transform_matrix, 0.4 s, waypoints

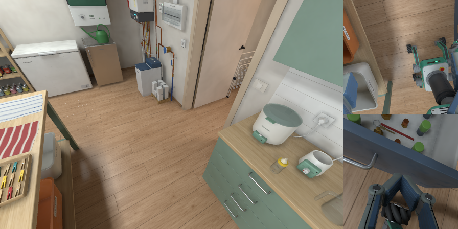R 295 -264 179, 2 -62 -78, -98 -18 12, 0. L 580 223 903, 0 0 -100, 0 -100 0, 116. Base. Camera 1339 1779 1625, -63 39 -67, 49 87 4
right matrix: 0.213 -0.977 0.019 0.295 -0.763 -0.179 -0.621 -0.264 0.610 0.117 -0.784 0.179; gripper: 0.000
left matrix: 1.000 0.000 -0.002 0.580 0.000 -1.000 0.000 0.223 -0.002 0.000 -1.000 0.903; gripper: 0.116
base: 0.000 0.000 0.000

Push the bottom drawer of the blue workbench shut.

right matrix: 0.020 -1.000 0.000 0.294 -0.713 -0.015 -0.701 -0.284 0.701 0.014 -0.713 0.136
left matrix: 1.000 -0.001 0.000 0.580 -0.001 -1.000 0.001 0.222 0.000 -0.001 -1.000 0.904
base: 0.001 0.000 0.000
